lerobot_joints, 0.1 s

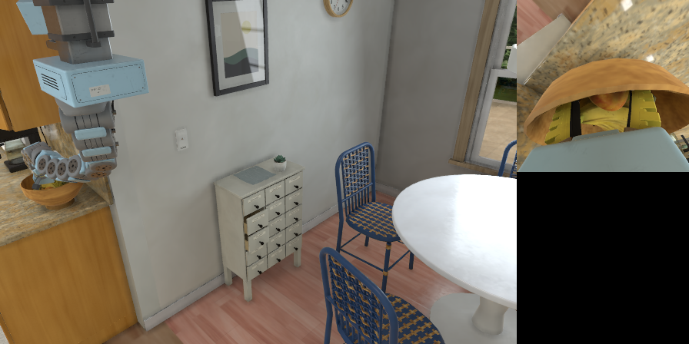R joints 24 15 -24 12 -42 -28 31, 803 57 1017, 32 -13 -94, 40 92 1, 81. Torso joints 459. Base. Camera -1091 349 1857, 68 -59 -43, -67 -74 -4
{"j1.pos": 24.0, "j2.pos": 15.3, "j3.pos": -24.4, "j4.pos": 11.7, "j5.pos": -42.4, "j6.pos": -28.2, "j7.pos": 31.1, "grip.pos": 88, "t1.pos": 459.1, "forward.pos": 0.0, "left.pos": 0.0, "turn_left.pos": 0.0}

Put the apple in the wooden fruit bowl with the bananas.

{"j1.pos": 21.2, "j2.pos": 13.8, "j3.pos": -26.4, "j4.pos": 15.1, "j5.pos": -49.5, "j6.pos": -30.2, "j7.pos": 25.0, "grip.pos": 88, "t1.pos": 459.2, "forward.pos": 0.0, "left.pos": -0.2, "turn_left.pos": 0.0}
